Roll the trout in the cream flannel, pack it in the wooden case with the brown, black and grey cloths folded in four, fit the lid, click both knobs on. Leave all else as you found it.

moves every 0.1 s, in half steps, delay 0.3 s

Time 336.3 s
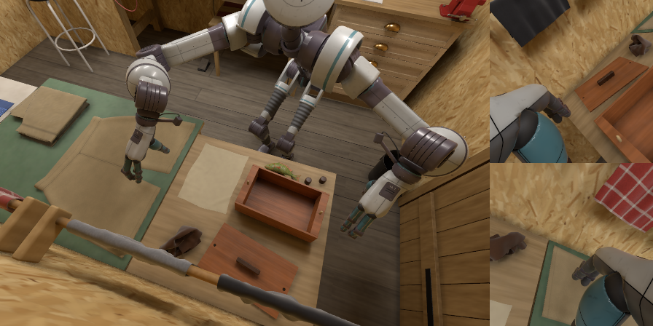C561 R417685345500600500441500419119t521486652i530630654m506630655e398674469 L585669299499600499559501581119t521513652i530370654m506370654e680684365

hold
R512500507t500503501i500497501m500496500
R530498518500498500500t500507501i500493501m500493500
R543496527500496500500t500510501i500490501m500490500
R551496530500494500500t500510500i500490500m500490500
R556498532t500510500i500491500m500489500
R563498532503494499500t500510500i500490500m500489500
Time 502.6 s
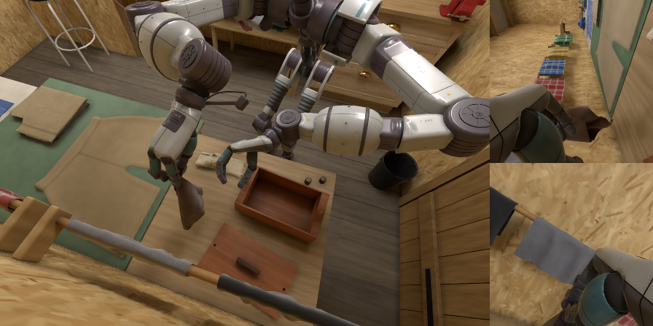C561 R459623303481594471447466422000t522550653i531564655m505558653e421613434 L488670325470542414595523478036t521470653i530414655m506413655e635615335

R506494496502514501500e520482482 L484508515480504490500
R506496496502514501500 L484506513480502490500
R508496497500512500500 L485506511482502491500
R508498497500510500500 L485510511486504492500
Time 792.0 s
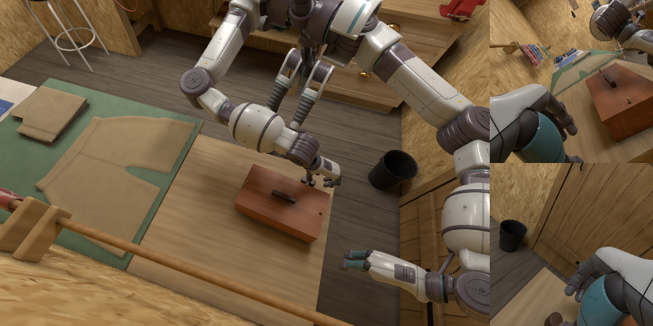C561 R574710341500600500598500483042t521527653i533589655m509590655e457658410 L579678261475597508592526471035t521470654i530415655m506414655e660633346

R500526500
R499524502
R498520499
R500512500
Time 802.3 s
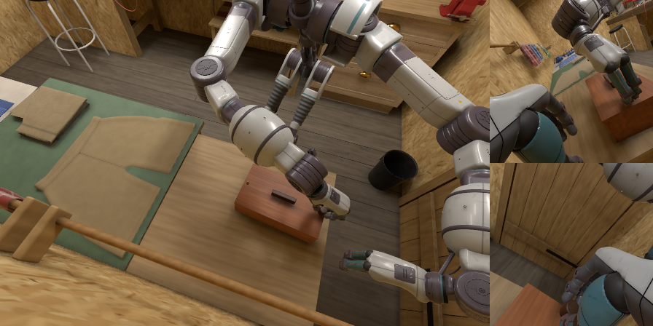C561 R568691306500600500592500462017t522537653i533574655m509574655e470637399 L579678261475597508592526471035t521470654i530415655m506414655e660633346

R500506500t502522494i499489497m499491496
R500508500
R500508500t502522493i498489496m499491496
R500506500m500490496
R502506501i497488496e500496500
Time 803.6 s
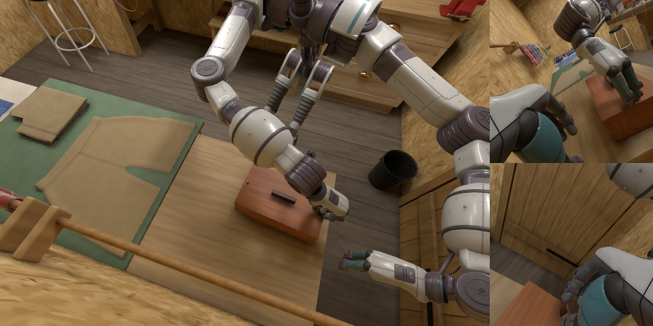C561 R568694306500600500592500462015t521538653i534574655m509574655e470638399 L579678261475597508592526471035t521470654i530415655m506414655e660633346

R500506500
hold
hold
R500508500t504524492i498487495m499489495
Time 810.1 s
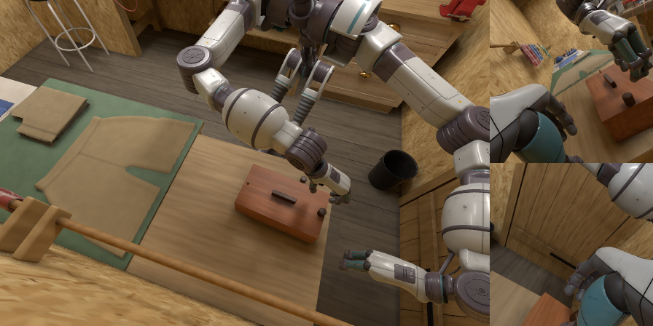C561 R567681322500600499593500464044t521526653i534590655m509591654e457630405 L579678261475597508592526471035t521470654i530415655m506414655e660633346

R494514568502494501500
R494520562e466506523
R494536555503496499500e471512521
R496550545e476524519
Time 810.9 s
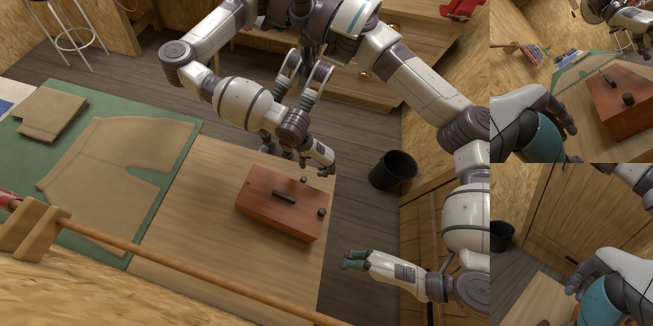C561 R564694347500600500595500469044t521526653i534590655m509591654e443636414 L579678261475597508592526471035t521470654i530415655m506414655e660633346

R499546502e501526503
R499542502e501524503
R500524500
hold
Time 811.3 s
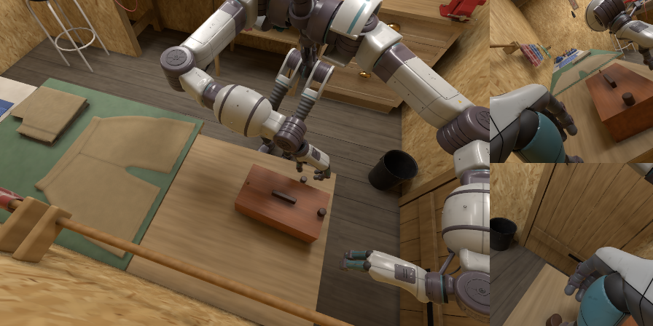C561 R564705348500600500595500469044t521526653i534590655m509591654e443642415 L579678261475597508592526471035t521470654i530415655m506414655e660633346

hold
R498508499
R498516499
R499524497
R499528497
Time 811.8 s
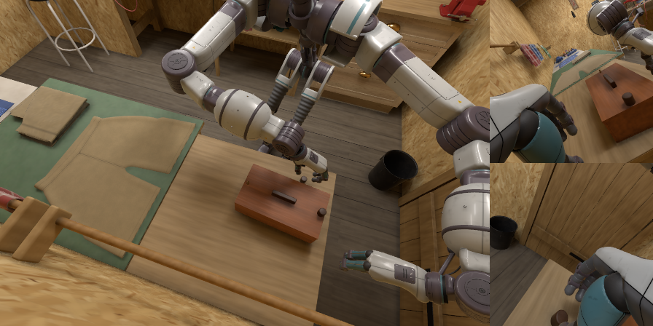C561 R564708348500600500595500469044t521526653i534590655m509591654e443644415 L579678261475597508592526471035t521470654i530415655m506414655e660633346

R498530499
R500528500
R500524500
R500520500
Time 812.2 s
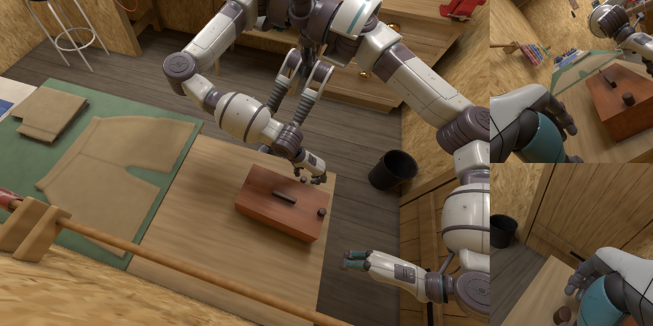C561 R563714348500600500595500469044t521526653i534590655m509591654e444647415 L579678261475597508592526471035t521470654i530415655m506414655e660633346

R500512500
Re500494500
hold
R500498500
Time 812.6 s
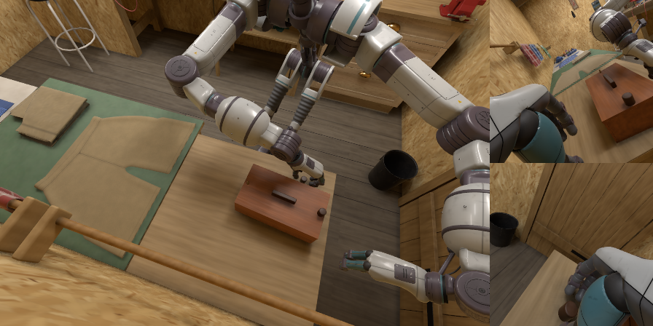C561 R563718348500600500595500469044t521526653i534590655m509591654e444650416 L579678261475597508592526471035t521470654i530415655m506414655e660633346

Rt500502500i500498500m500499500
Rt500506500i500495500m500495500
hold
Rt500505500i500495500m500495500
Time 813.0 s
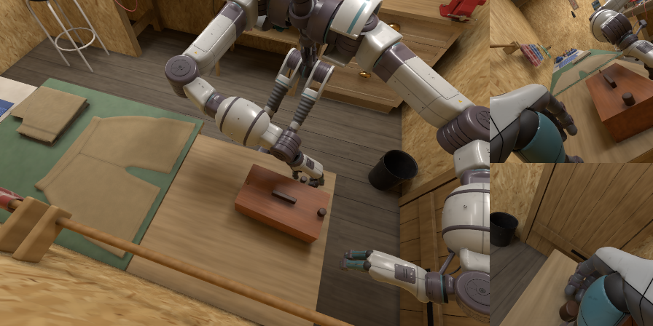C561 R564718348500600500595500469043t521526653i534589655m509591654e444649416 L579678261475597508592526471035t521470654i530415655m506414655e660633346

Rt500504500i500495500m500495500
Rt500504500i500495500m500495500
Rt500504500i500495500m501495500
Rt500504500i500495500m501495500
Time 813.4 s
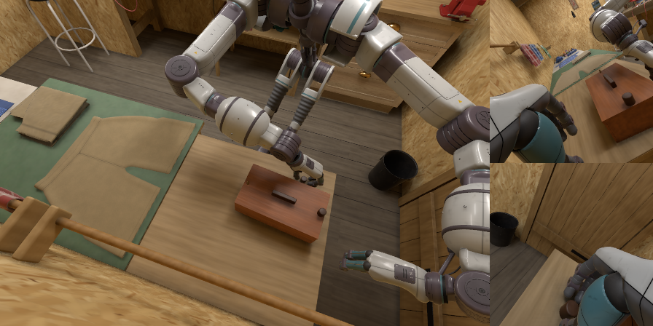C561 R563718348500600500595500469030t522533653i534583655m509584654e444649416 L579678261475597508592526471035t521470654i530415655m506414655e660633346

Rt500504500i500495500m500495500
Rt500505500i500495500m500495500
Rt500501500i500499500m500499500
Rt500505498i499498499m500499499
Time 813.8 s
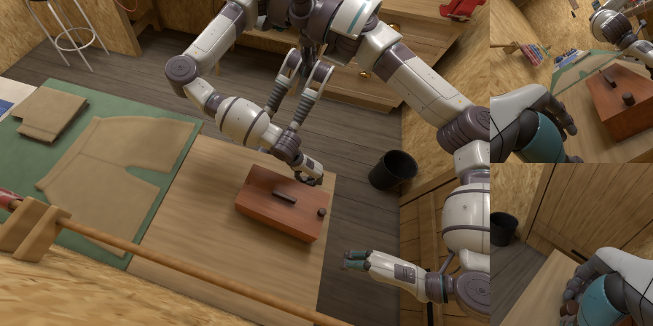C561 R563718348500600500595500469020t522537654i534577655m509578655e444649416 L579678261475597508592526471035t521470654i530415655m506414655e660633346

Rt500508497i499497498m499497498
Rt500509497
Rt501508498i499496499m500496499
hold
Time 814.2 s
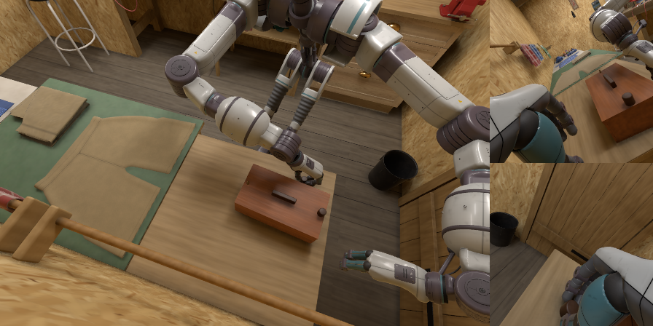C561 R563718348500600500595500469018t522538653i534576655m509577655e444649416 L579678261475597508592526471035t521470654i530415655m506414655e660633346

hold
R500494500
R500490500
R500486500
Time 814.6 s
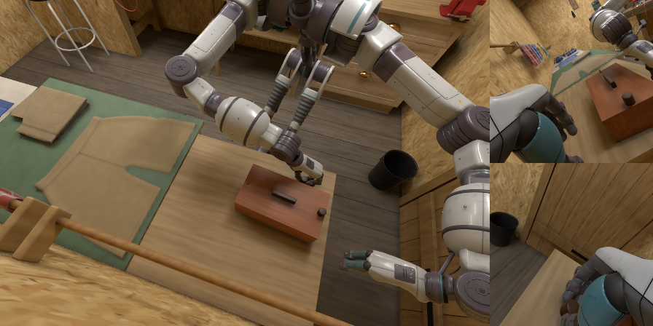C561 R563718348500600500595500469017t522539653i533576655m509577655e444649416 L579678261475597508592526471035t521470654i530415655m506414655e660633346

R500484500
R500482500
R500482500
R500486500
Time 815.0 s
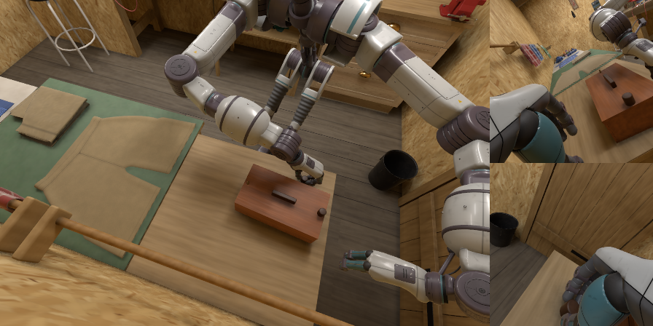C561 R563715348500600500595500469017t522539653i533576655m509577655e444648416 L579678261475597508592526471035t521470654i530415655m506414655e660633346

R500490500
R500494500
hold
hold
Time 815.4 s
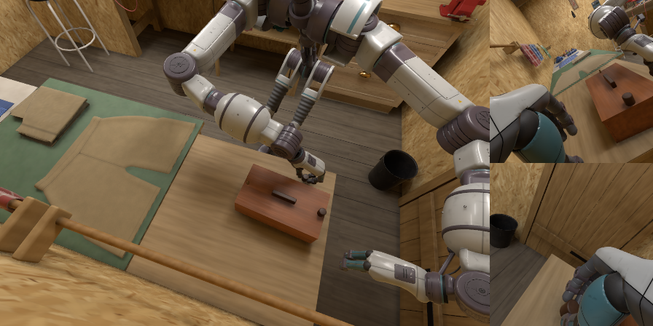C561 R564712348500600500595500469017t522539653i533576655m509577655e443646415 L579678261475597508592526471035t521470654i530415655m506414655e660633346

R500482500
R498464499
R498454499500502500500e494468498
R499454502e494466498
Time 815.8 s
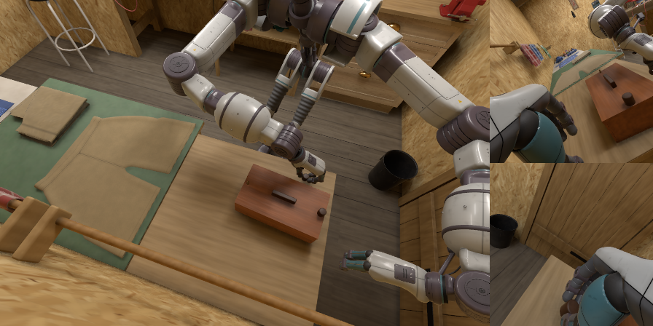C561 R563710348500600500595500469017t522539653i533576655m509577655e443646415 L579678261475597508592526471035t521470654i530415655m506414655e660633346

R497454501500502500500
R496454500500502500500
R494454500500504500500
R491458501500504500500
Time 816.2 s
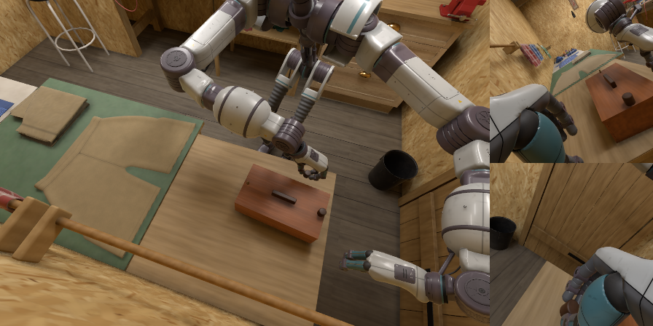C561 R563700348500600500595500468017t522539653i533576655m509577655e442639415 L579678261475597508592526471035t521470654i530415655m506414655e660633346

R483462500500508500500
R473464498500512500500e477468515
R455466494500514500500
R443468493500514500500
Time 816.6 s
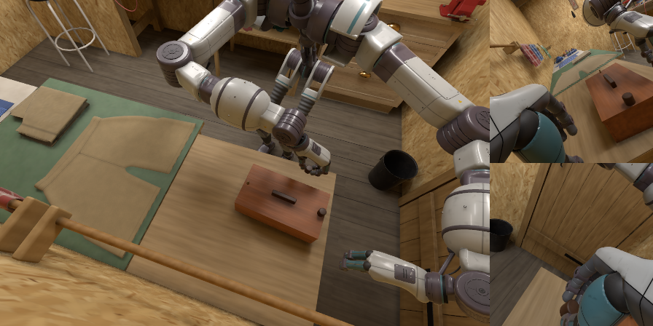C561 R561692348500600500594500465017t522539653i533576655m509577655e440634416 L579678261475597508592526471035t521470654i530415655m506414655e660633346

R433472492502514501500
R427476490502516501500m499495498
R428484486500516500500e460484538
R433490485500516500500
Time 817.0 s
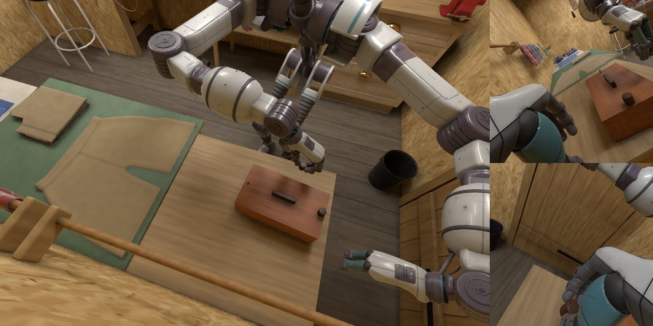C561 R549684346500600500589500454017t522539653i533576655m509577655e432629422 L579678261475597508592526471035t521470654i530415655m506414655e660633346

R437494487500516500500
R439496486500516500500
R440498484499514502500
R440498484499514502500e477490528
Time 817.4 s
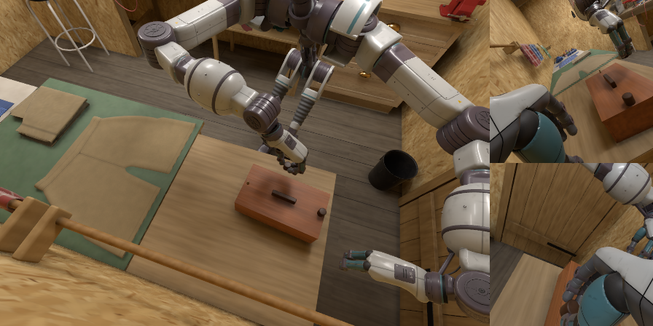C561 R534681343500600500582500443017t522539653i533576655m508577654e424627430 L579678261475597508592526471035t521470654i530415655m506414655e660633346

R442498483500514500500e480490525
R445498481500514500500
R451500484500514500500
R454500487499512502500t500507499
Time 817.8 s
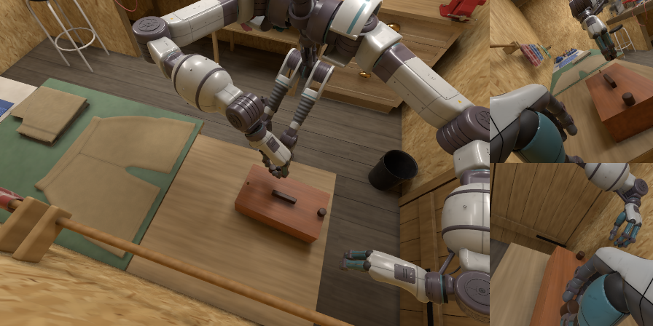C561 R521680339500600500576500435017t522539653i533576655m508577654e419626436 L579678261475597508592526471035t521470654i530415655m506414655e660633346

R457500488499512502500
R462502488500512500500
R466508487500510500500
R472512489500508500500e495498507
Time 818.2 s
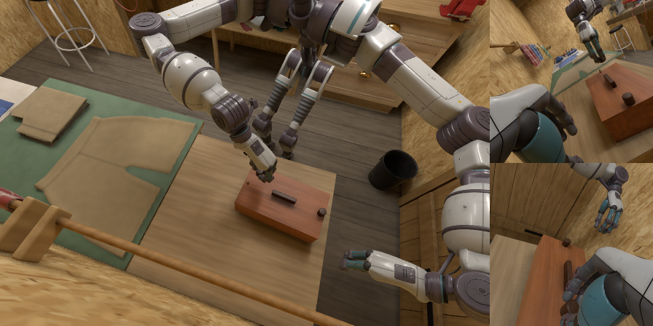C561 R510680336500600500569500428017t521538653i533575654m508576654e416626440 L579678261475597508592526471035t521470654i530415655m506414655e660633346

R483508494
R494502498
hold
hold
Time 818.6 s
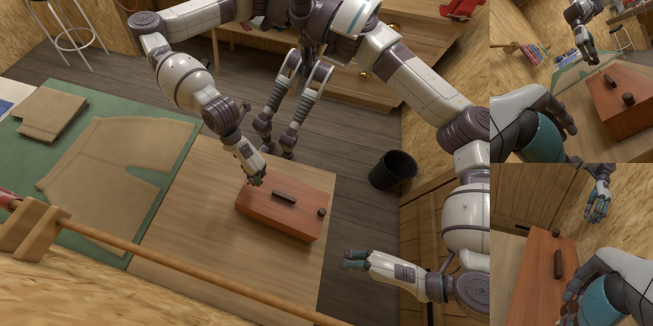C561 R504682334500600500565500424017t521538653i533575654m508576654e415626442 L579678261475597508592526471035t521470654i530415655m506414655e660633346

R500506500
R500510500
R500514500
R502516501
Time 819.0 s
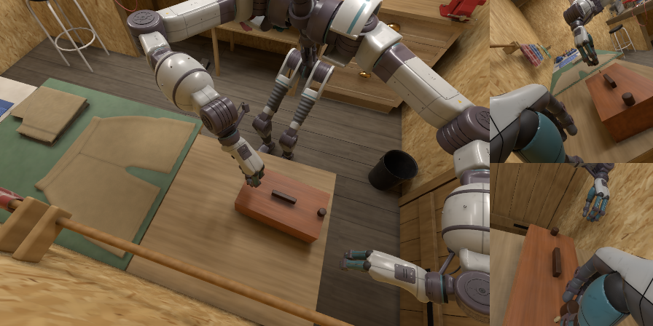C561 R504683334500600500565500424017t521538653i533575654m508576654e415626442 L579678261475597508592526471035t521470654i530415655m506414655e660633346

R502516501
R500516500
R500514500
R499512502
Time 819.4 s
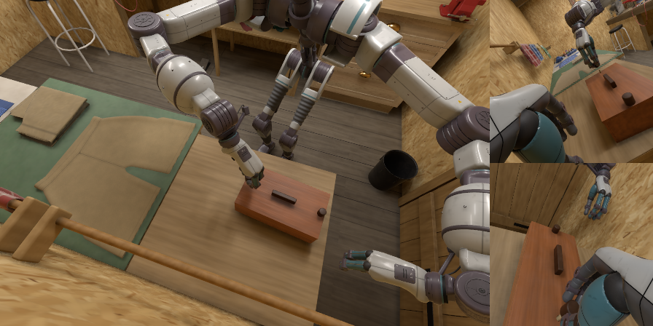C561 R504686334500600500565500424017t521538653i533575654m508576654e415628442 L579678261475597508592526471035t521470654i530415655m506414655e660633346

R500506500
R500502500
hold
hold
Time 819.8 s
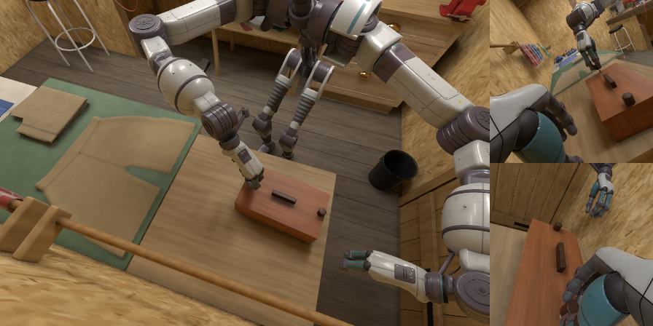C561 R504688334500600500565500424017t521538653i533575654m508576654e415630442 L579678261475597508592526471035t521470654i530415655m506414655e660633346

R500502500
R500504500
R500506500
R500506500
R500506500
R500506500
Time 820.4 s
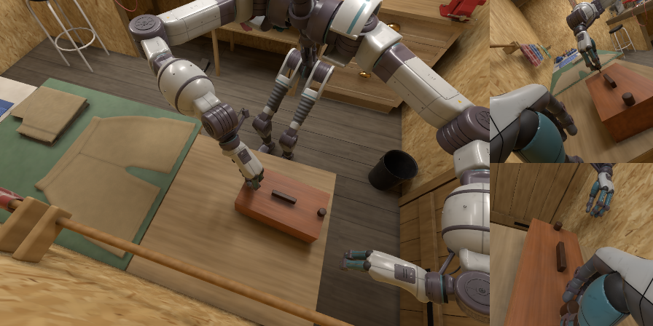C561 R504689334500600500565500424017t521538653i533575654m508576654e415630442 L579678261475597508592526471035t521470654i530415655m506414655e660633346

R500506500
R500506500
R500506500
R500506500
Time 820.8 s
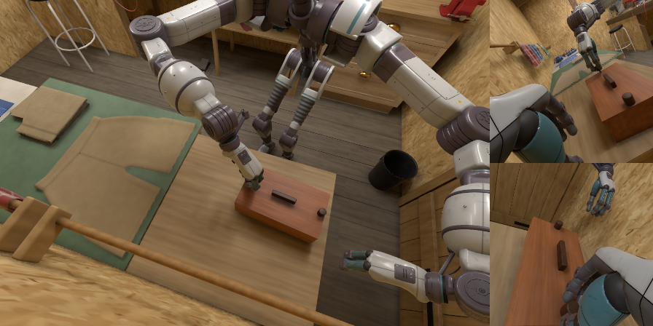C561 R504691334500600500565500424017t521538653i533575654m508576654e415631442 L579678261475597508592526471035t521470654i530415655m506414655e660633346

hold
hold
Rt499508498m500497499
hold
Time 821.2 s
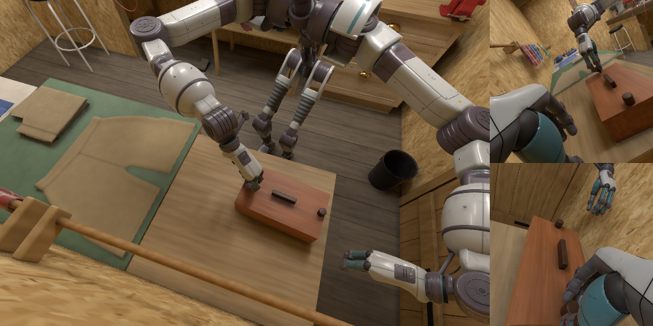C561 R504692334500600500565500424017t521538653i533575654m508576654e415631442 L579678261475597508592526471035t521470654i530415655m506414655e660633346

Rt500511497i500495499m500495498
R500502500t502519494i499491497m500490496
Rt503528490i498487496m500486494
R500504500
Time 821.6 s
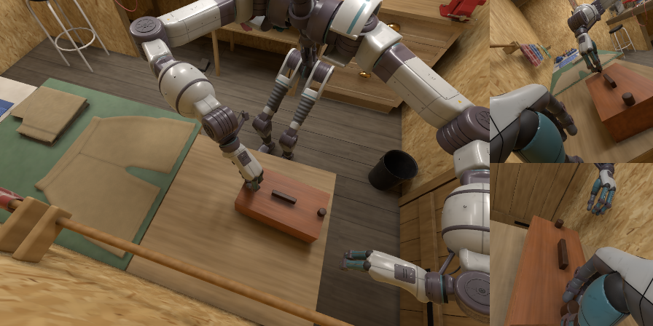C561 R504692334500600500565500424017t520538653i533575654m508577654e415631442 L579678261475597508592526471035t521470654i530415655m506414655e660633346

R502506501t503528490i498487495m499485493
R502506501
R500506500
R500506500e500496500
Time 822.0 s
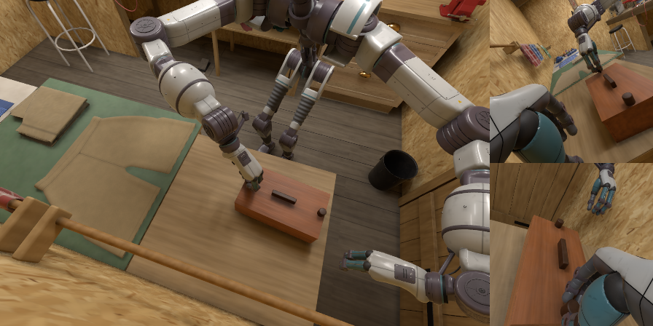C561 R504692334500600500565500424015t520540653i534574654m509577654e415632442 L579678261475597508592526471035t521470654i530415655m506414655e660633346

R500508500
R500506500
R499508502
R499508502
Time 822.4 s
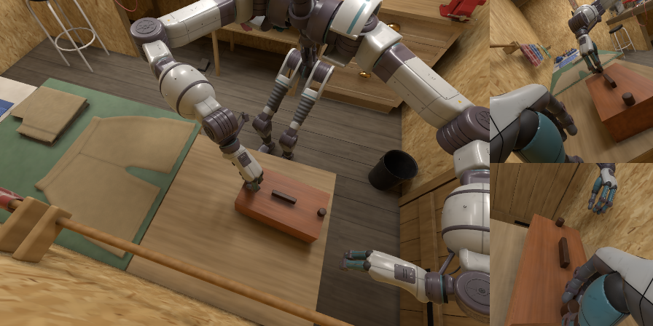C561 R504694334500600500565500424015t520540653i534573654m509576654e415632442 L579678261475597508592526471035t521470654i530415655m506414655e660633346

R500510500
R500512500
Rt505528490m499486494
R498514499
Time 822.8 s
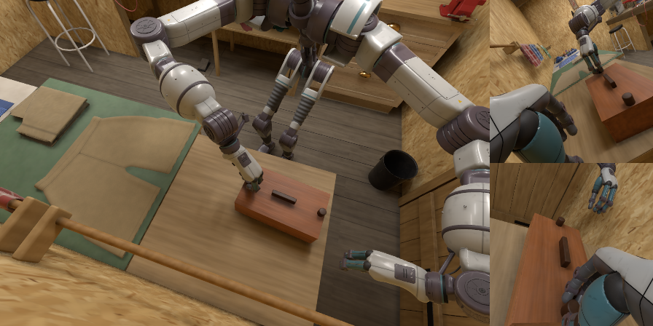C561 R505694334500600499565499424014t520540653i534573654m509576654e415632442 L579678261475597508592526471035t521470654i530415655m506414655e660633346

R498516499
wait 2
R499512502
R499510502
R500506500
R500502500
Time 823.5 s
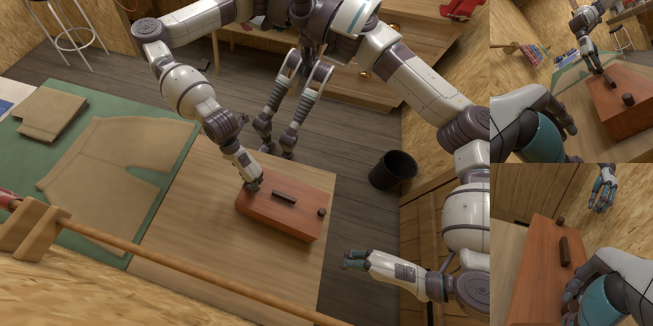C561 R504694334500600499565499424014t520540653i534573654m509576653e415633442 L579678261475597508592526471035t521470654i530415655m506414655e660633346

R500500500
R500496500
R500494500
R500494500
